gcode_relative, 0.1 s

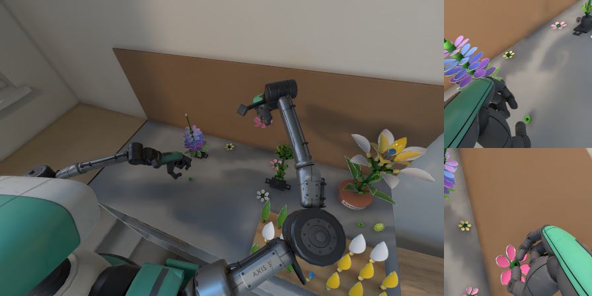R 643 -347 265, 9 -15 -99, 87 49 1, 3, tips 18 33 107, 19 58 109, 7 45 63, -10 43 56, -22 42 51. L 508 -36 60, -17 -28 -95, -86 51 1, 12, tips 18 -28 107, 17 -66 108, 6 -43 74, -10 -41 65, -21 -39 59. Base. Camera 101 -352 761, 61 20 -76, 19 -98 -10

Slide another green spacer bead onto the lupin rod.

T1 G91 G1 X1.4 Y22.8 Z3.5 A0.0 B0.0 C-0.4 S0.0
T2 G91 G1 X-3.8 Y-2.9 Z-6.7
